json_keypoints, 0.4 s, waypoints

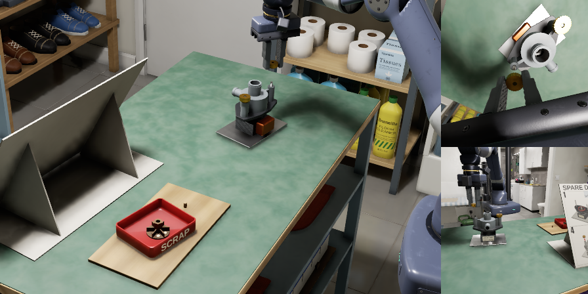R 576 -324 175, 0 0 -100, 74 68 0, 25. Camera 159 1270 969, 27 -80 -54, -94 -34 3
{"arm": {"points": [576.0, -324.3, 295.1, 559.3, -339.7, 175.2, 592.5, -309.2, 175.1]}}

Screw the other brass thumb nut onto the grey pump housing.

{"arm": {"points": [575.0, -323.7, 263.4, 567.2, -331.1, 143.5, 582.7, -316.8, 143.4]}}
